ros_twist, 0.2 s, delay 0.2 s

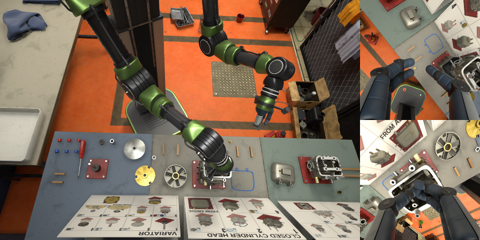R 686 -26 251, 0 0 -100, -87 -49 0, 0, tips 0 -6 144, 12 -3 142, -12 -1 143. L 627 230 312, 37 1 -93, 32 -94 12, 21, tips 0 20 146, 12 -18 146, -12 -18 146. Base. Camera 740 -253 1080, -34 23 -91, 48 88 4

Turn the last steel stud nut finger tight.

right_twist: {linear: {x: 0.006, y: 0.002, z: 0.001}, angular: {x: 0.01, y: -0.01, z: 0.00}}
right_gripper: {position: 0.000}
right_thumb: {thumb_x: 0.000, thumb_y: 0.000, thumb_z: 0.000}
right_index: {index_x: 0.000, index_y: 0.000, index_z: 0.000}
right_middle: {middle_x: 0.000, middle_y: 0.000, middle_z: 0.000}
left_twist: {linear: {x: 0.000, y: 0.000, z: 0.000}, angular: {x: 0.00, y: 0.00, z: 0.00}}
left_gripper: {position: 0.021}
left_thumb: {thumb_x: 0.000, thumb_y: 0.000, thumb_z: 0.000}
left_index: {index_x: 0.000, index_y: 0.000, index_z: 0.000}
left_middle: {middle_x: 0.000, middle_y: 0.000, middle_z: 0.000}
cmd_vel: {linear: {x: 0.000, y: 0.000}, angular: {z: 0.00}}
